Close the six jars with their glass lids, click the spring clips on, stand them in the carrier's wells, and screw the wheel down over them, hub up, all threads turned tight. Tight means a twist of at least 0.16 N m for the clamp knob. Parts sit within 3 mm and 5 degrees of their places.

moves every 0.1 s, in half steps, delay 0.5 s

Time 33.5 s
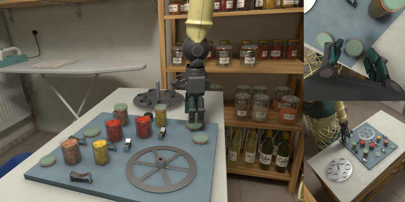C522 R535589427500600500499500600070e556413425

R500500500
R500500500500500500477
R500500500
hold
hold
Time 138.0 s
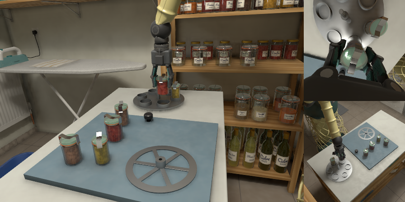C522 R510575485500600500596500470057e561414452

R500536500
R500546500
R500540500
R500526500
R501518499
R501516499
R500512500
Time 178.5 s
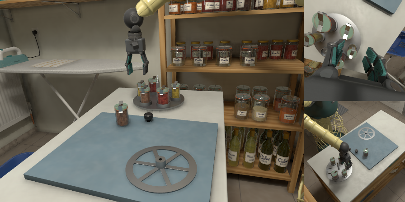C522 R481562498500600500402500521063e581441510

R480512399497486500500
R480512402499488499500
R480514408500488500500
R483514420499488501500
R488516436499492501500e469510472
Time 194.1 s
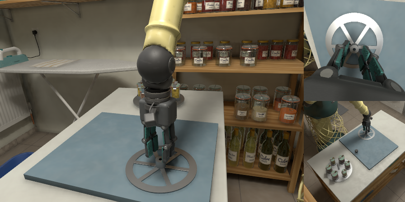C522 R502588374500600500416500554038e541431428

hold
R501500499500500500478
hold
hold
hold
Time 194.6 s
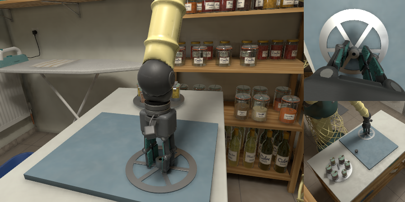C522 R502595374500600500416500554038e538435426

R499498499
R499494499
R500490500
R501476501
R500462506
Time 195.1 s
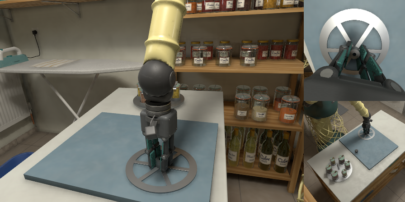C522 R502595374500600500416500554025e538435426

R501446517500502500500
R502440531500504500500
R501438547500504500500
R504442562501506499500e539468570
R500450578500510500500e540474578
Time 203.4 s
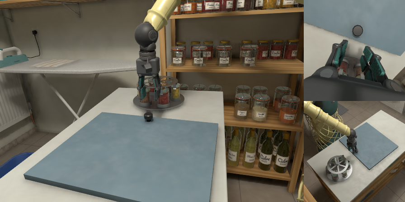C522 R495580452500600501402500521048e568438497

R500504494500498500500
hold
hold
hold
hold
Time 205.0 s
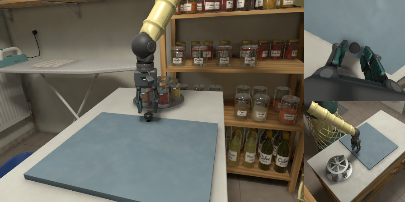C522 R493586444500600500400500508048e561442492

R501504499
hold
hold
R500500500500500500477
hold
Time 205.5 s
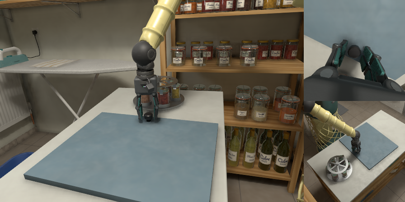C522 R493593444500600500400500508048e557445490

hold
hold
hold
hold
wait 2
R501496499
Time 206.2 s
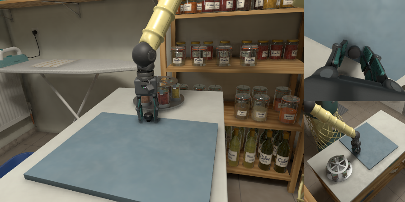C522 R493593443500600500400500508044e557445490

R501492499
R500484500e510496509
R501472501500498500500e518490513
R502458507500496500500e526482515
R502446513500492500500e535478523
R504440522500486500500e544482534
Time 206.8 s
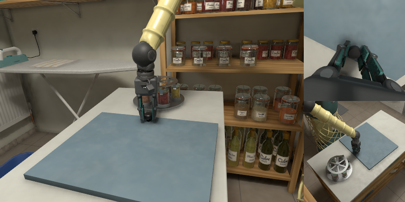C522 R493592443500600500400500508033e558444490

R506438535500480500500e552484541
R510446546501476499500e557494548
R512456556501470499500e557502551
R512466562500466500500e555510552
R512474564500466500500e554514554
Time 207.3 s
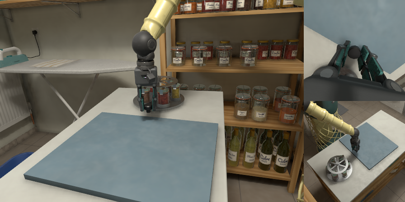C522 R494580447500600500400500501033e566440496

R512480564501464499500e551520551
R512480564501464499500
R512480564501464499500
R512480564501464501500
R512482564501464501500e552526541
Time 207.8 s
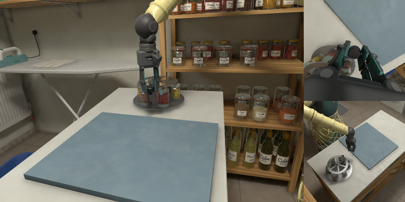C522 R497569462500600499404500473033e582441511

R514482566501464499500e550528540
R512482564501464499500e547524534
R512482564501464499500e546524533
R513482560501466499500e543526530
R513486557500468500500
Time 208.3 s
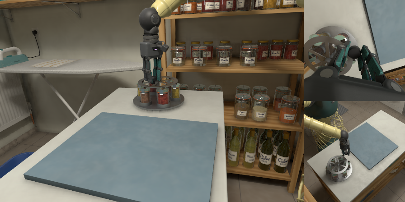C522 R500564480499600500419499441033e597448523

R510492552501472501500
R508496542503476500500
R505498531501482499500
R503500521500488500500
R504502514500492500500
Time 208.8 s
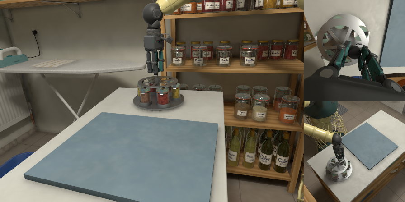C522 R504559498500600499443499418033e609455532

hold
R500500500
hold
hold
hold
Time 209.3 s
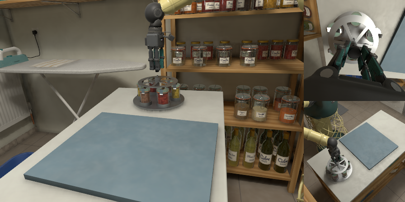C522 R505559506500600499457499410033e614459535

hold
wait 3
R500498497
hold
hold
hold
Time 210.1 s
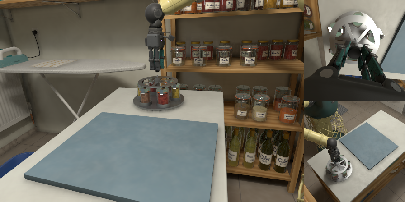C522 R505560507500600500457500410033e614459535

R501500499501496501500
R501500499501492501500
R501502499500484500500
R500504497500474500500e499512504
R499506499500472500500
R500508500500476500500
R501512499500486500500
R501516499500494500500
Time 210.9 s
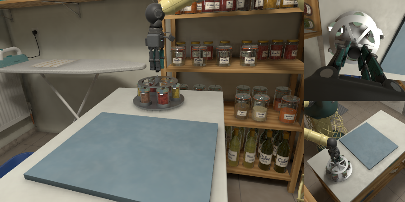C522 R505560506499600500461500408033e614459536

R501514499
R501508499500498500500
R503504497
hold
hold
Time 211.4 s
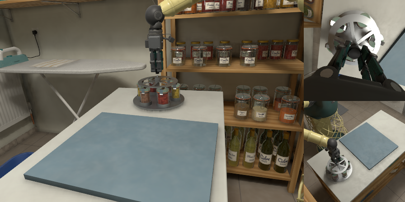C522 R505563506500600500480500402033e613462536

R503504497500534500500e497498497
R503504497500572500500
R503504497500592500500e491480489
R503502497500600500500
R503502497500604500500e489472485
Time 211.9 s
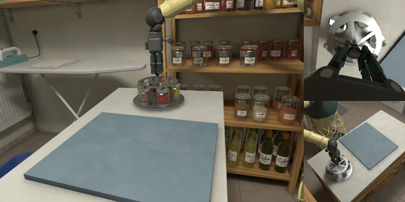C522 R505564507500600500481500402033e613462536

R503502497500604500500
R503502497500604500500e488468481
R503502497500606500500
R503502497499608499500e484464475
R501502499500608500500
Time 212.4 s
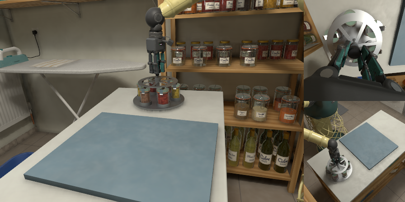C522 R505564506500600500420500440033e611456533

R503500497500610500500e480458469
R500500497500610500500
R500500497500610500500e476452460
R500500497500610500500
R501500499500608500500e472450451
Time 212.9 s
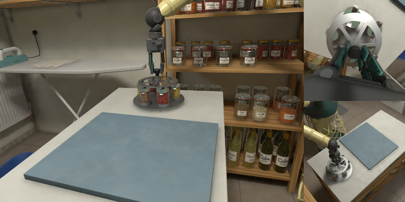C522 R505564506500600500406500534033e607446526

R500498497500608500500
R500498497500608500500e466452443
R500498497500608500500
R500498497500608500500e461458436
R500498497500608500500
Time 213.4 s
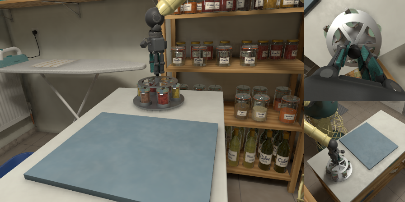C522 R505564507500600500482500598033e600433515

R500498497499608501500
R500496497499608501500e459468432
R500496497499608501500
R500496497500608500500e458478430
R498496496500608500500
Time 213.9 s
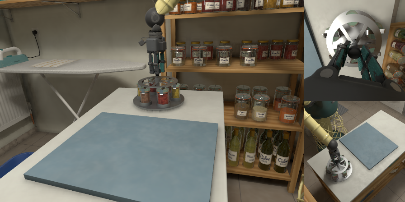C522 R505564507500600500576500565033e589421498

R498496496500608500500
R498496496500608500500e455488425
R498494496501608501500
R500494497500608500500e457498425
R498494496500608500500e458502427
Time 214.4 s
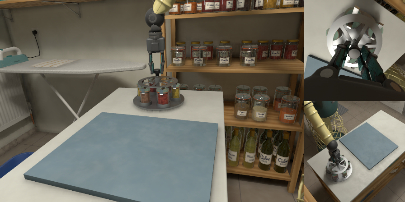C522 R505565507500600499595500468033e577414479

R498494496500600500500
R498494496500588500500
R498494496500556500500
R498494496500522500500
hold
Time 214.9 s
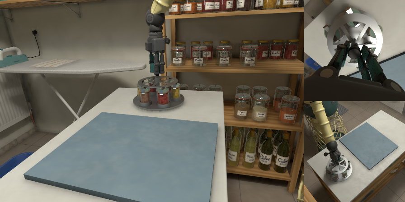C522 R505565507499600499521500402033e565413459

hold
R498494496500498500512
hold
hold
hold
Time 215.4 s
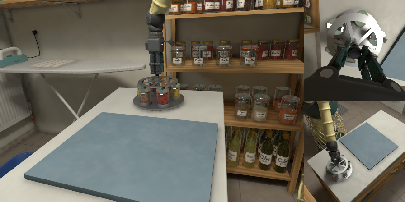C522 R505565507499600500466500406033e559415450

R501500501500488500500e508498512
R501500501500458500500
R501500499501428499500e531492552
R501498499501408499500
R500498500500396500500
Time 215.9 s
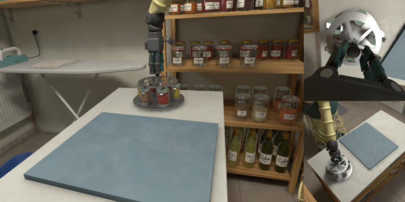C522 R505564506499600500466500406045e559415449

R500500500500394500500
R501500499500394500500e544502574
R501498499500394500500
R500500500500392500500e545512575
R500500500501392499500
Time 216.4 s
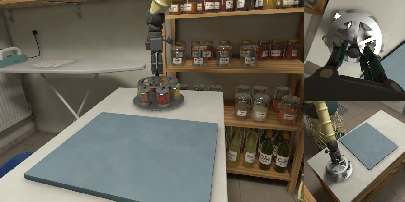C522 R505564506500600500525500403045e568413463

R501500499501394499500e545520572
R501498499500394500500
R503498500500394500500
R500500500500394500500e542534573
R499500499500392500500
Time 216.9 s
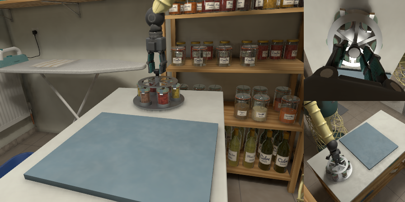C522 R505564506500600500596500472045e580415482

R501500499500392500500e541542568
R501500499501394499500e539546564
R501500499501394499500
R501500499500394500500e536548556
R500500497500394500500
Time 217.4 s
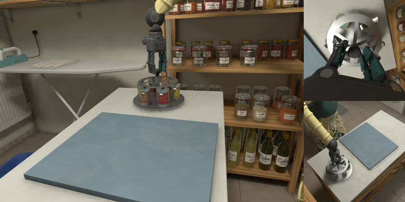C522 R505564506500600500574500567045e592423503

R501500499500392500500e530550548
R501500499500392500500
R501500499500392500500e525550541
R500498497500394500500
R499500499500394500500e519544530
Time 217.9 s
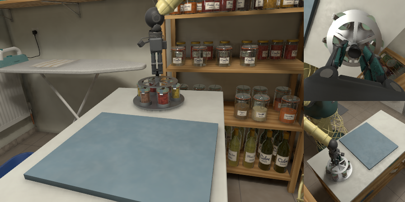C522 R505564506500600500480500598045e602436518

R500500500500396500500
R501500499500398500500e516538525
R500498497500398500500
R501500499501396501500e512534519
R501500499501398501500
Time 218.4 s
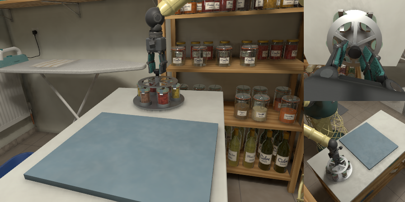C522 R505564506500600500406500534045e608449529

R501500499500398500500e508532515
R499498499500406500500
R500500497500418500500
R501498499500450500500e503514505
R501500499500482500500
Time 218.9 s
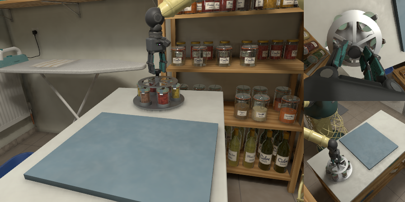C522 R505564506500600500420500440045e612458534

hold
R500498497500500500482
hold
hold
hold
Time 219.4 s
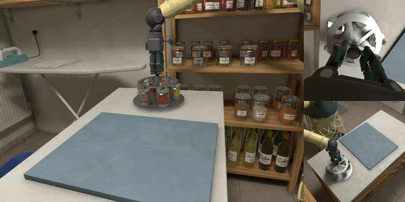C522 R505564506500600500476500403045e613463536

hold
hold
R500498497500536500490
R500500497500572500500e495486493
R500500497500590500500
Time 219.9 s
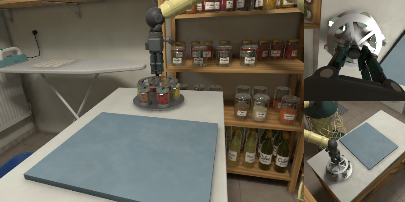C522 R505564506500600500477500403034e613462536

R501500499500598500500e492476488
R501500499500602500500
R501500499500602500500e489472485
R501500499500602500500
R501500499500602500500e488466481
R501500499500604500500
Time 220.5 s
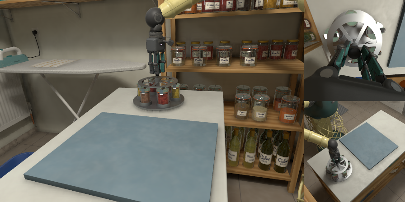C522 R505564506500600500423500436034e612458534

R503500500500606500500e486462474
R503500500500608500500
R503500500500608500500e480456466
R504500498501608499500
R504500498501608499500e472452456
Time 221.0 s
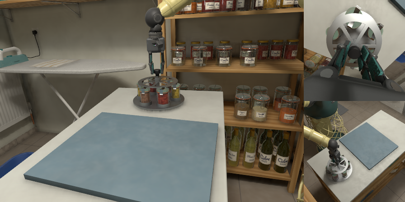C522 R505564506500600500404500527034e608449529

R504500498501608499500
R504500498499608499500e466452448
R504500498499608499500e464452444
R504500498500608497500e461454441
R505500497500608497500
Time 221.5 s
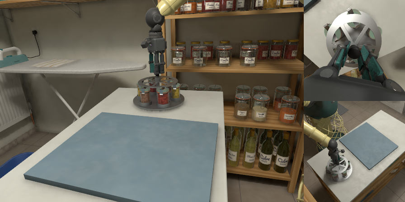C522 R505565506499600500474500597034e602437519

R504500496499608499500e458460433
R504500496499608499500
R504500496500608500500e456468429
R504500496500608500500
R503500497499608499500
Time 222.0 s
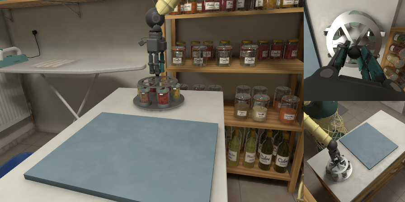C522 R505565507500600500570501572034e592424503

R503500497499608499500e453482426
R503500497501606499500e455486428
R503500497501608499500
R501500496500608500500
R501500496499606499500e452498425
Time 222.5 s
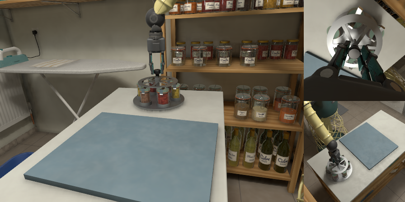C522 R505565507499600499597500477033e581416485

R501502496500606497500e452504428
R501502496500600497500
R501502496499588499500
R503502497499558499500
R503500497499524499500
